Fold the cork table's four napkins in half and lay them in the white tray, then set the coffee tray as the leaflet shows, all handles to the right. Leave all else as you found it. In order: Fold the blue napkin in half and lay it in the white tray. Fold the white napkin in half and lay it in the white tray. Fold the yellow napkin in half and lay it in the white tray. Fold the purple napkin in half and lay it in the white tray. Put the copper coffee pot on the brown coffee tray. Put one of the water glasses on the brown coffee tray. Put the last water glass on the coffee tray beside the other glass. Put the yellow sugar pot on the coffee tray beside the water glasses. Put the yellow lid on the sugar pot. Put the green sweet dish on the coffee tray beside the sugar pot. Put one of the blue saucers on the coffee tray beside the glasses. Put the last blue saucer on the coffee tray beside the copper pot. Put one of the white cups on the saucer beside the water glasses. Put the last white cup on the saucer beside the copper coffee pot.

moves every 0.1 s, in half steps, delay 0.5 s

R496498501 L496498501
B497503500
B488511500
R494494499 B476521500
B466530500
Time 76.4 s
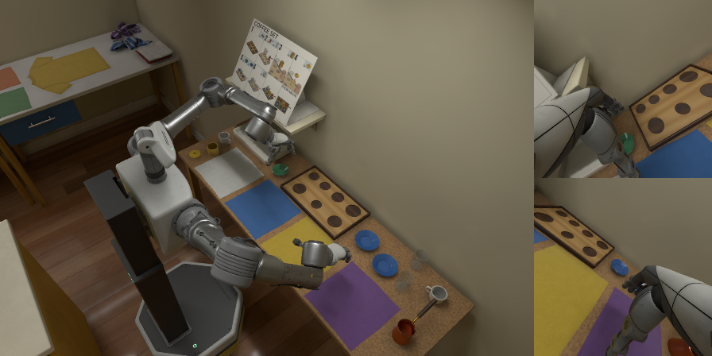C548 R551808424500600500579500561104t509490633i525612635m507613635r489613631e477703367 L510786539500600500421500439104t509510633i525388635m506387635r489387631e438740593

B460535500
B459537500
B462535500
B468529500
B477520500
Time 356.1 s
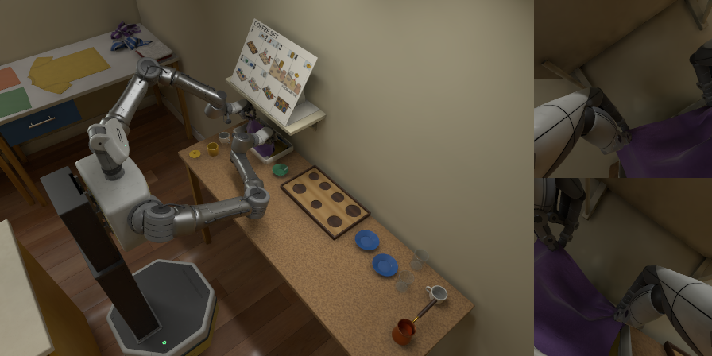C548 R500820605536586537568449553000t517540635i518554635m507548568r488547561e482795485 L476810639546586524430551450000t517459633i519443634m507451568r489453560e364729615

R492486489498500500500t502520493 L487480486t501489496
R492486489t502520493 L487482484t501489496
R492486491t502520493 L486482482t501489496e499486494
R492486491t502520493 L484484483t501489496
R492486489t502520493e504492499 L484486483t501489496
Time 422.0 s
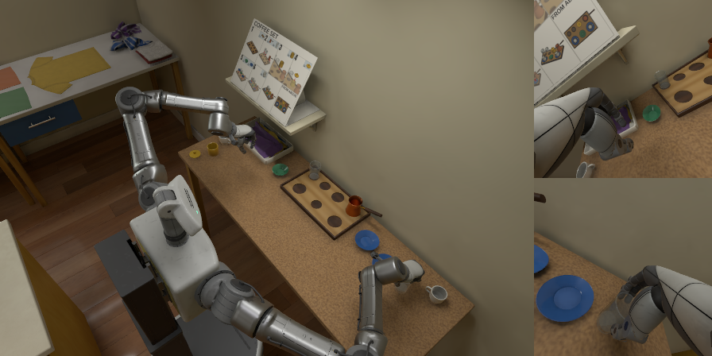C548 R621825419509599504590490543046t513519634i526580636m507581635r489544569e555770325 L474788557506600506427508433013t515470634i516428636m507453580r489456572e367719544

R498476498t500516498r500501497
R493462505t500516497i499493499
R485454515t500516497r500501498
R471458530t500516497
R460474545t500516498r499501499
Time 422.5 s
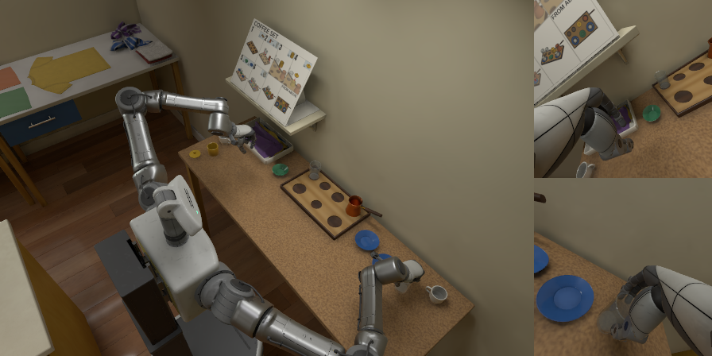C548 R621825419509599504590490543045t513518634i526579635m506580635r489544564e555770325 L474788557506600506427508433013t515470634i516428636m507453580r489456572e367719544

R451488554t500516498
R450496557500502500500t500516498
R448496557t500516497
R448496557t499516497e517518548
R450498557t499516497e519512553
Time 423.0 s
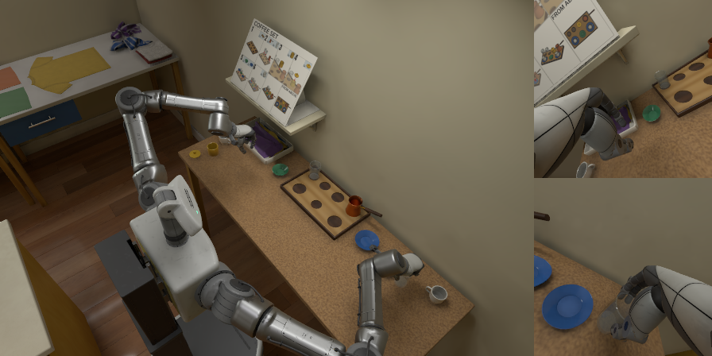C548 R618816423509599505590489543045t513518634i526579635m506580635r489546560e556767326 L474788556506600506427508433013t515470634i516428636m507453580r489456572e367719544

R450498557t499516497
R450496557500502500500t499516497
R450496557t499515497
R450496557t499515497
R450498555t499516498
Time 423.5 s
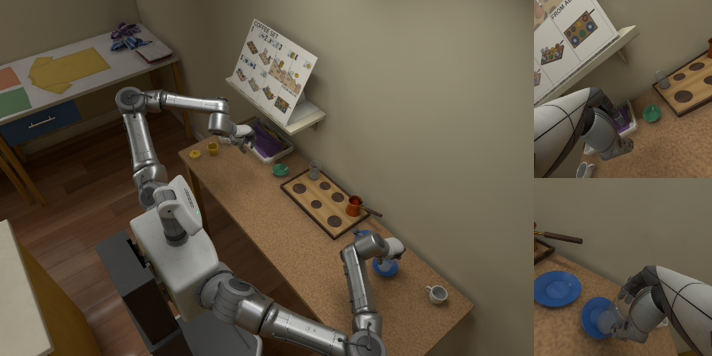C548 R606815438510599505590489542045t513518634i526579635m506580635r488546560e560772336 L474788557506600506427508432013t515470634i516428636m507453580r489456572e367719544

R450498557500502500500t499516498
R452498558t498516498e506512572
R455498560500502500500t498516497m501493498e504508573
R457498559t498516497e500512573
R457498559500502500500t498516497e497512578
